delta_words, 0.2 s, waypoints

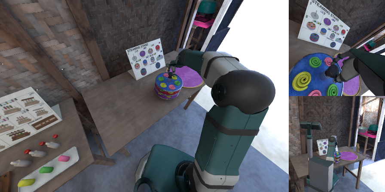R 208 486 589, 0 100 0, 2 0 100, 12, tips -1 27 125, 32 64 126, 6 45 70. Base. Head 24 53. Camera 708, 0 80 60, 100 0 0

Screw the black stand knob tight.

R right 0 tipaway 0 close 12t511504499i492494497m500500499 B500500500
